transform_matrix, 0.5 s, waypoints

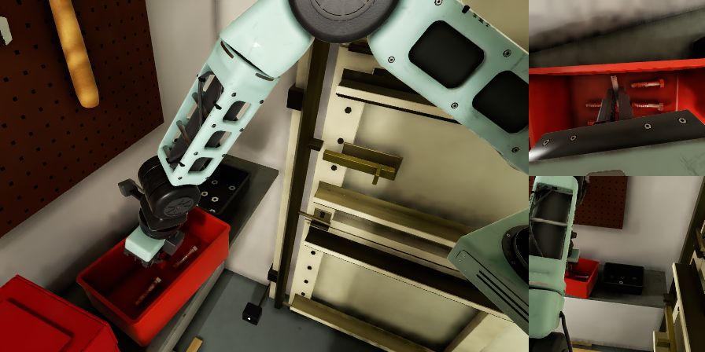R 604 353 52, 24 22 -94, 67 -74 0, 7. Camera 170 347 584, 69 -36 -63, -43 -90 6
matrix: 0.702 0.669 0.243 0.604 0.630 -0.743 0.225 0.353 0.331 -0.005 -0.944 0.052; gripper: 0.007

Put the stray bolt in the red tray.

matrix: 0.701 0.668 0.250 0.604 0.631 -0.744 0.221 0.353 0.333 0.003 -0.943 0.041; gripper: 0.000
